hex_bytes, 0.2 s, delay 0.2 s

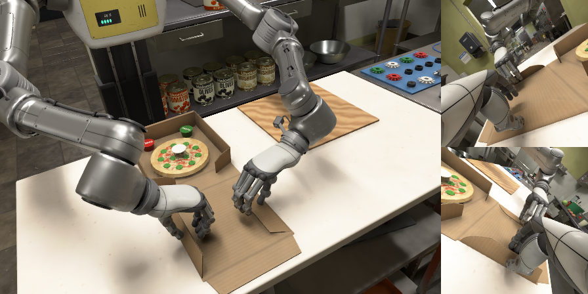R -108 544 453, 5 100 1, 90 -5 44, 23, tips 15 27 134, 25 67 136, 6 66 136, -11 65 132. L 25 546 521, -31 92 -25, 72 39 57, 46, tips 14 -20 134, 24 -82 135, 6 -82 135, -11 -83 131. Base. Camera 579, -5 60 80, 100 8 0

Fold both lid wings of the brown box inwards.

7FE7EA809800800800D428008008008007D38018007D38018007D88018008008008008008008B0800800800800800800800800800800800800800800800
